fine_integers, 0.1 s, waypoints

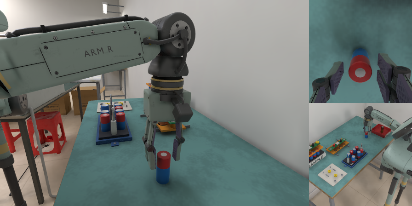R 663 -317 71, 0 0 -100, -100 0 0, 50. Camera 550 -599 284, 29 91 -29, 96 -29 2
66326,-31691,7144,22232,-22189,-4,4961

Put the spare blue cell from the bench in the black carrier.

66312,-31682,6793,22215,-22168,50,4958
